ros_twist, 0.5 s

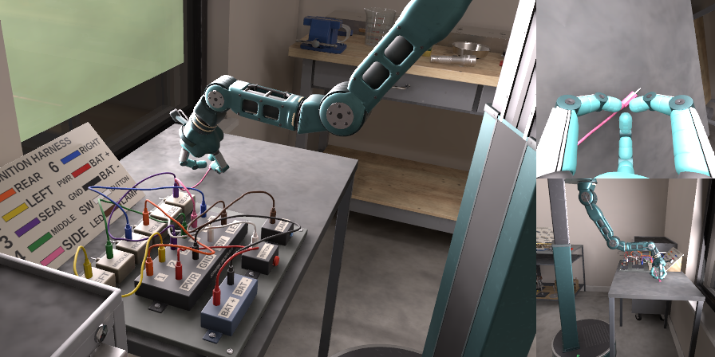R 494 -304 814, -18 -48 -86, -96 -11 27, 14, tips 0 -15 137, 13 7 136, -14 8 136. Base. Camera 494 888 1397, -11 -88 -46, -99 9 6

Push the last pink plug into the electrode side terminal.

twist: {linear: {x: -0.004, y: -0.015, z: -0.017}, angular: {x: 0.00, y: 0.00, z: 0.00}}
gripper: {position: 0.015}
thumb: {thumb_x: 0.000, thumb_y: 0.000, thumb_z: 0.000}
index: {index_x: 0.000, index_y: 0.000, index_z: 0.000}
middle: {middle_x: 0.000, middle_y: 0.000, middle_z: 0.000}
cmd_vel: {linear: {x: 0.000, y: 0.000}, angular: {z: 0.000}}
